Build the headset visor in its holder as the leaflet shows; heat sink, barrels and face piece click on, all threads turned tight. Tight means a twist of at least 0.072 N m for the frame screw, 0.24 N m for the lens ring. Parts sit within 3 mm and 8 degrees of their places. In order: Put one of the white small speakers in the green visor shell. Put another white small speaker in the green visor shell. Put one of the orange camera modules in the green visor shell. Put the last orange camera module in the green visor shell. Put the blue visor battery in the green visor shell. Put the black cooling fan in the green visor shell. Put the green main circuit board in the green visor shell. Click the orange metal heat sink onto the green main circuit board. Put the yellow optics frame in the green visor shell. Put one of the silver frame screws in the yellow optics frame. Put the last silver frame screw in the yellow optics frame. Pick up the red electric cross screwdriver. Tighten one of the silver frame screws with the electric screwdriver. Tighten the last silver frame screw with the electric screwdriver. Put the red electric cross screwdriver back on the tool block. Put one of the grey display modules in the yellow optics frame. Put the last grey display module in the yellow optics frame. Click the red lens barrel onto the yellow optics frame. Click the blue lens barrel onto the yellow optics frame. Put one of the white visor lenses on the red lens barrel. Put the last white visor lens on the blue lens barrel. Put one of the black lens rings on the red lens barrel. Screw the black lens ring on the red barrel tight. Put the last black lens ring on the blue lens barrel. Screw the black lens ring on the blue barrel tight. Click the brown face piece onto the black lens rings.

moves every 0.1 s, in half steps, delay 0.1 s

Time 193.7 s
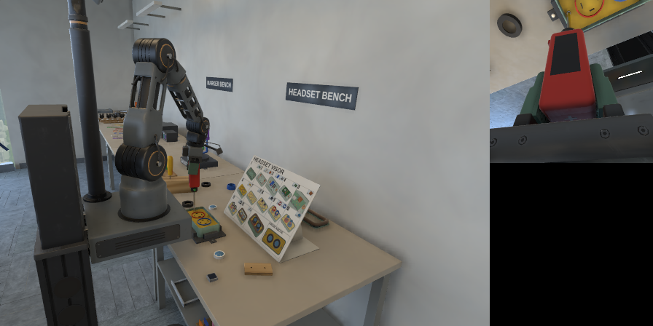C517 R451601530488599497526501404042e434491475

R502510499
hold
hold
hold
hold
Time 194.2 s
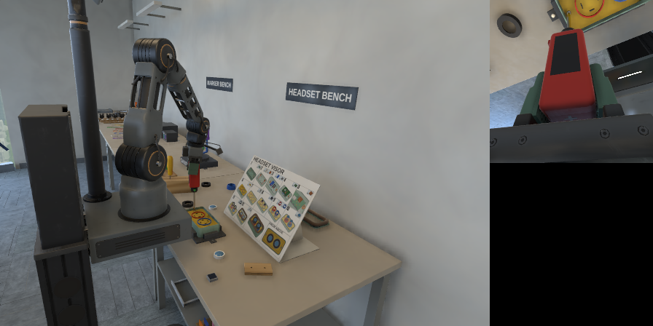C517 R451601530488599497526501404042e434492476

hold
hold
hold
R499510498
hold
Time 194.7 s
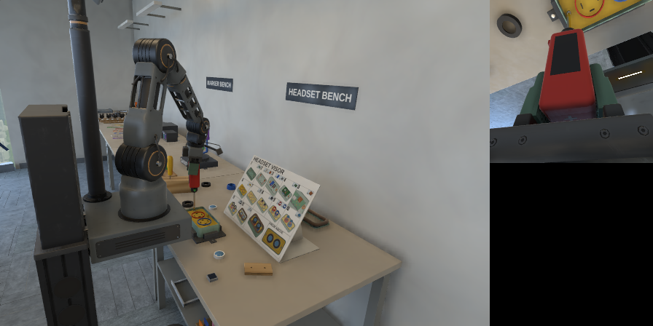C517 R451601530488599497526501404042e434492476

hold
R502510499500500500500
hold
hold
hold
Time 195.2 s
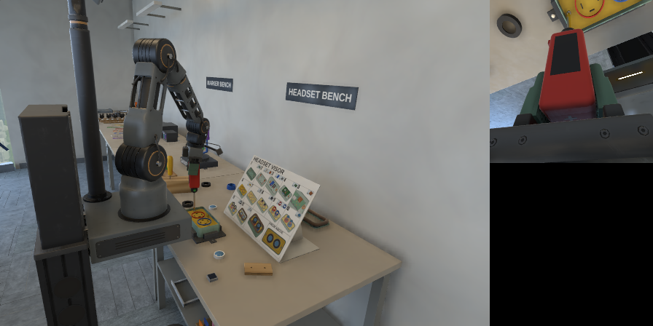C517 R451601530488599498526501404042e434492476

hold
hold
hold
hold
hold
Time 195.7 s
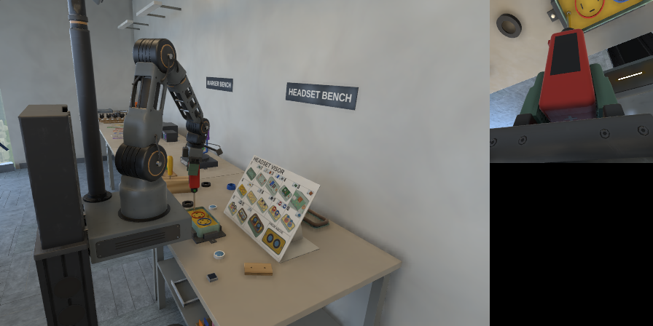C517 R451601530488599498527501404042e434492476

hold
hold
hold
R500508500
hold
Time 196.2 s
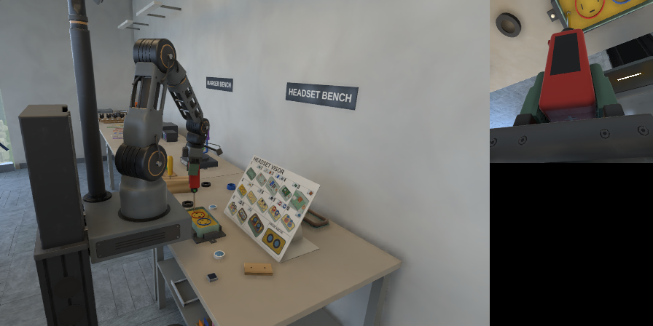C517 R451601530488599497529501404042e434492476

hold
hold
R502510499
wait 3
R500506500
R500502500500502500500
R500502500500496500500
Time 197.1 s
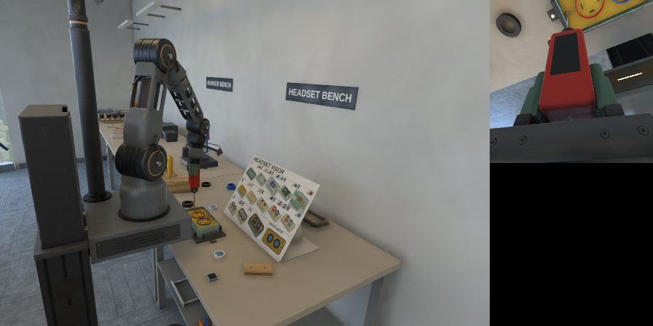C517 R451601530488599497528501404042e434492476

R501502497500492500500
R501502497500494500500
hold
R500502500
hold
hold
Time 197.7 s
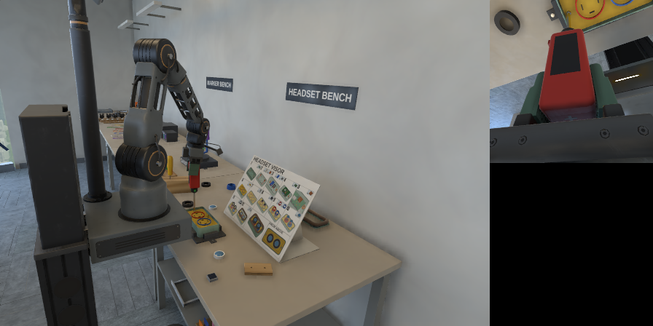C517 R451601530488599497531501405042e434492476

R500496500
R500490500
R500482500
R500480500
R500486500
hold
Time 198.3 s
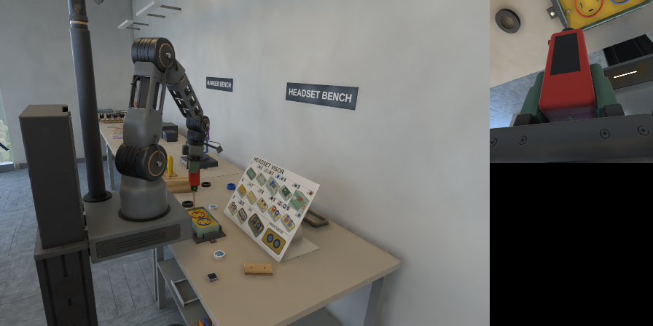C517 R451598530488599497531501405042e433491473

hold
R498474510
R494454525
R482462561
R471482598500502500500
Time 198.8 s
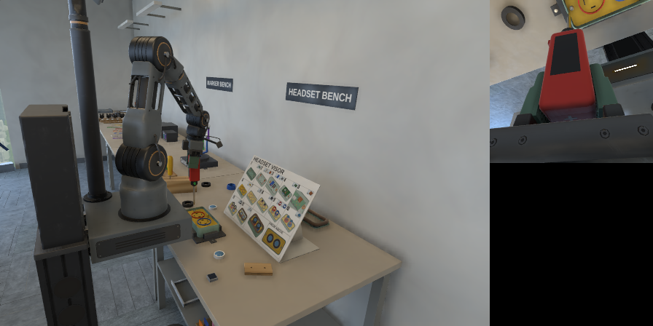C517 R450592534488599497531501405042e432491474

R465492618
R465492618502502499500
R466492615502502499500
R466492615
R465492618500504500500
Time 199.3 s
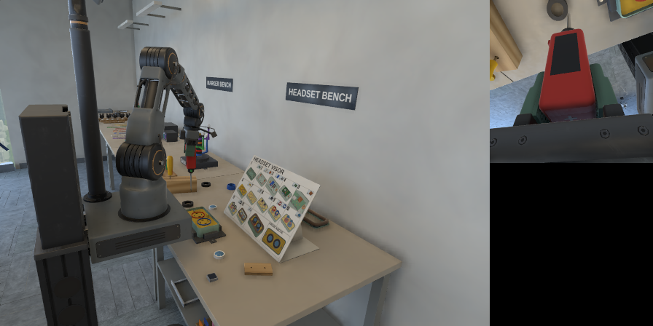C517 R441590565489599496530500405042e433500496

R465492618
R465492618503502501500
R467492617503502501500
R470492605
R474492594502502499500
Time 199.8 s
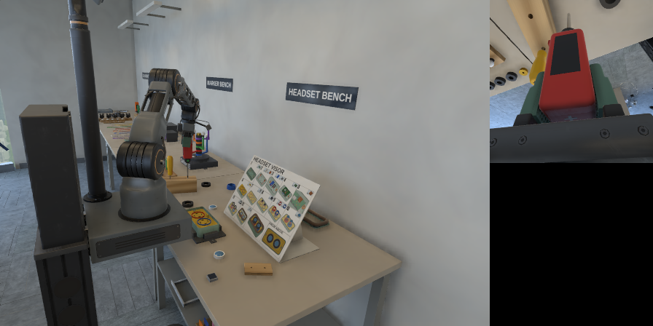C517 R432588594488599496528500404042e431514515

R480502576
R485522549
R494526525
R500512509
hold
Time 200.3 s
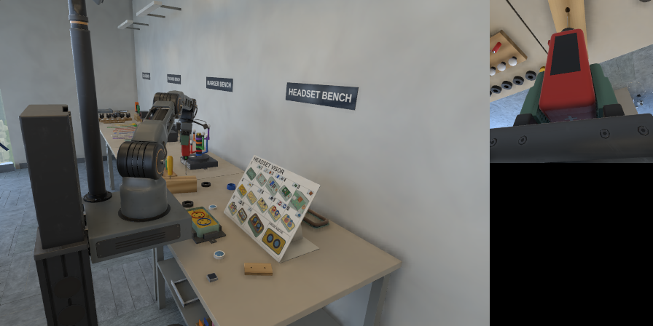C517 R426591612488599497527500404042e429535529

hold
hold
hold
R501506497500502500500
R502512499
R502516499
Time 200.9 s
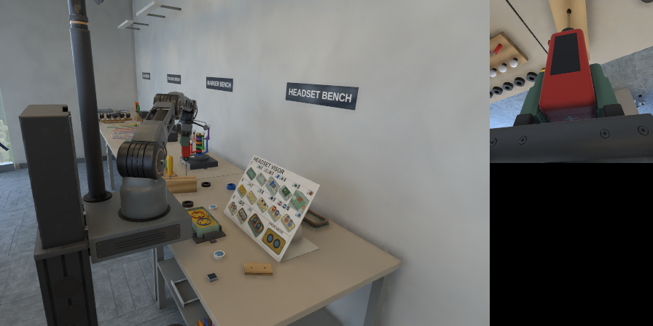C517 R427593612488599497526500404042e429535529

R502520499
R502530499
R500542500
R500548500
R500550500
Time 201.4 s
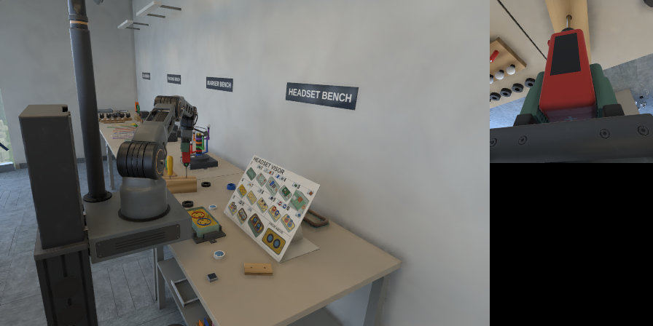C517 R427603612488599497526500404042e429537530

R500542500
R500532500
R500516500
hold
hold
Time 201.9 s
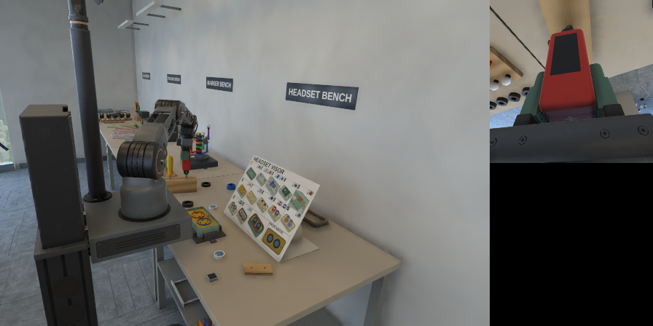C517 R427611612488599497526500404042e430540531

hold
hold
hold
R502496499
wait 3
R500498500500500500512
hold
hold
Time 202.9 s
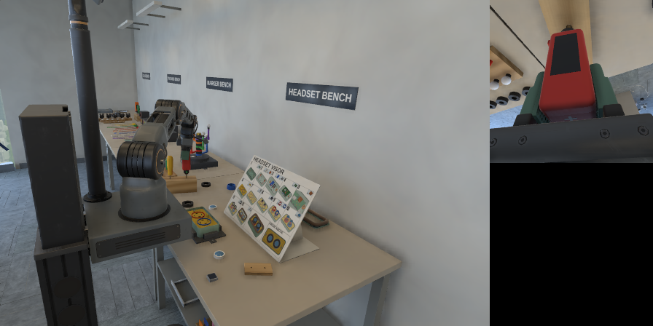C517 R427611612488599497526500404042e430540531

hold
hold
hold
hold
hold
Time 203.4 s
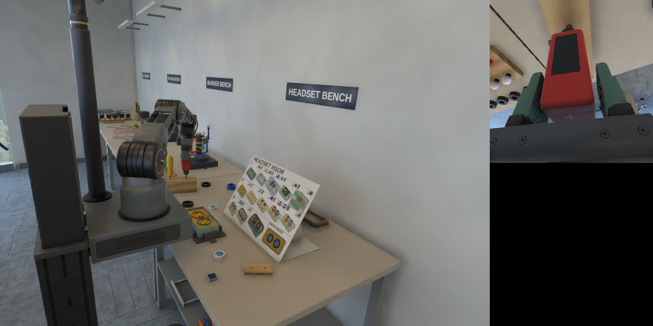C517 R427610612488599497526500404054e430540531

hold
hold
R499502498
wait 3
R502480499
R502458499
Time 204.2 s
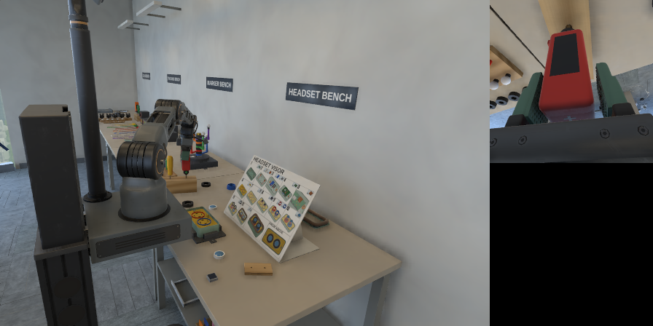C517 R427609612488599497526500404054e430539530

R500438500
R500432500
R500442500
R499460498
R500478500
